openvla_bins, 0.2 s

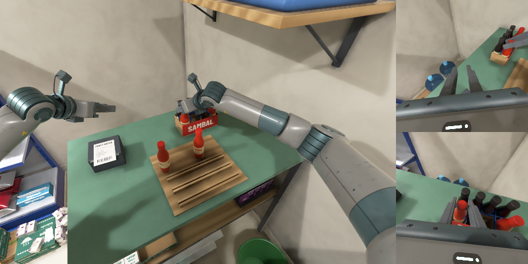R -68 -105 815, -46 5 89, 81 -39 44, 34. L -341 -91 690, 22 -11 97, 96 17 -20, 27. Base. Head -5 42. Camera 1461, 0 -74 -67

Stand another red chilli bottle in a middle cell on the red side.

133 117 109 128 128 128 68 128 128 128 128 128 128 54 128 128 128 128 128
